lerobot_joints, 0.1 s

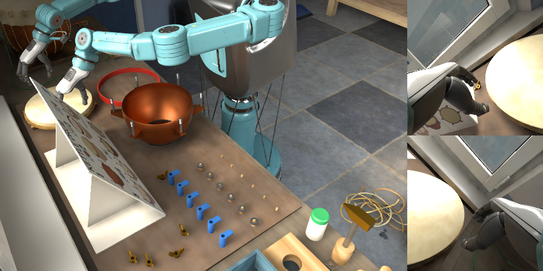R joints 95 28 -86 55 71 -51 22, 741 -220 90, 0 0 -100, 98 18 0, 59, tips 15 10 124, 21 84 126, 4 85 125. L joints 101 1 -99 60 55 -76 86, 676 18 89, 0 0 -100, -94 -33 0, 60, tips 15 -9 124, 21 -84 126, 4 -85 125. Torso joints 192. Base. Camera 769 1034 790, -37 -65 -67, -87 50 -1
{"right_j1.pos": 95.5, "right_j2.pos": 27.9, "right_j3.pos": -85.7, "right_j4.pos": 55.4, "right_j5.pos": 70.7, "right_j6.pos": -51.4, "right_j7.pos": 22.2, "right_grip.pos": 62, "right_thumb_x.pos": 15.1, "right_thumb_y.pos": 9.9, "right_thumb_z.pos": 124.5, "right_index_x.pos": 21.1, "right_index_y.pos": 84.0, "right_index_z.pos": 125.6, "right_middle_x.pos": 4.2, "right_middle_y.pos": 84.5, "right_middle_z.pos": 125.4, "left_j1.pos": 101.3, "left_j2.pos": 0.9, "left_j3.pos": -99.0, "left_j4.pos": 59.7, "left_j5.pos": 55.2, "left_j6.pos": -75.9, "left_j7.pos": 85.9, "left_grip.pos": 63, "left_thumb_x.pos": 15.2, "left_thumb_y.pos": -9.5, "left_thumb_z.pos": 124.4, "left_index_x.pos": 21.0, "left_index_y.pos": -84.3, "left_index_z.pos": 125.6, "left_middle_x.pos": 4.3, "left_middle_y.pos": -84.8, "left_middle_z.pos": 125.3, "t1.pos": 192.2, "forward.pos": 0.0, "left.pos": 0.0, "turn_left.pos": 0.0}

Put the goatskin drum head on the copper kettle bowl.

{"right_j1.pos": 95.0, "right_j2.pos": 27.5, "right_j3.pos": -85.6, "right_j4.pos": 54.7, "right_j5.pos": 70.8, "right_j6.pos": -51.0, "right_j7.pos": 21.6, "right_grip.pos": 62, "right_thumb_x.pos": 15.3, "right_thumb_y.pos": 9.7, "right_thumb_z.pos": 124.5, "right_index_x.pos": 21.0, "right_index_y.pos": 83.5, "right_index_z.pos": 125.6, "right_middle_x.pos": 4.2, "right_middle_y.pos": 84.3, "right_middle_z.pos": 125.3, "left_j1.pos": 100.8, "left_j2.pos": 0.9, "left_j3.pos": -99.2, "left_j4.pos": 59.5, "left_j5.pos": 54.8, "left_j6.pos": -75.5, "left_j7.pos": 86.0, "left_grip.pos": 63, "left_thumb_x.pos": 15.4, "left_thumb_y.pos": -9.4, "left_thumb_z.pos": 124.4, "left_index_x.pos": 21.0, "left_index_y.pos": -84.9, "left_index_z.pos": 125.6, "left_middle_x.pos": 4.2, "left_middle_y.pos": -84.6, "left_middle_z.pos": 125.3, "t1.pos": 192.3, "forward.pos": 0.0, "left.pos": 0.0, "turn_left.pos": 0.0}
